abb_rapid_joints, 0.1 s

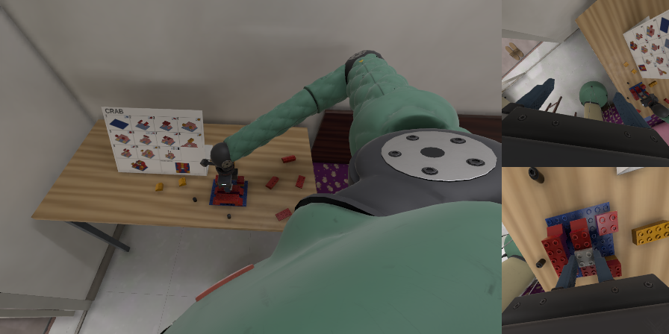R joints 65 58 -107 122 56 -67 26, 523 -255 781, 0 0 -100, 74 -67 0, 31. L joints 109 57 -95 107 103 -98 50, 733 323 1315, 0 0 -100, 0 -100 0, 110. Torso joints 802. Head -39 54. Camera 119 -45 1551, 45 -37 -82, -63 -78 1
T_ROB_R: MoveAbsJ [65.2,57.5,-106.8,121.8,56.1,-66.6,25.9], vmax, fine, tool0;
T_ROB_R: g_MoveTo 30.6;
T_ROB_L: MoveAbsJ [108.8,57.4,-94.6,107.0,102.7,-97.6,50.0], vmax, fine, tool0;
T_ROB_L: g_MoveTo 110.0;
Set_torso [802.5];
Set_head [-39.1,54.4];

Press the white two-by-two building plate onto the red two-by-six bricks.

T_ROB_R: MoveAbsJ [65.0,57.4,-106.8,121.8,55.8,-66.6,26.1], vmax, fine, tool0;
T_ROB_R: g_MoveTo 0.6;
Set_head [-39.0,54.4];
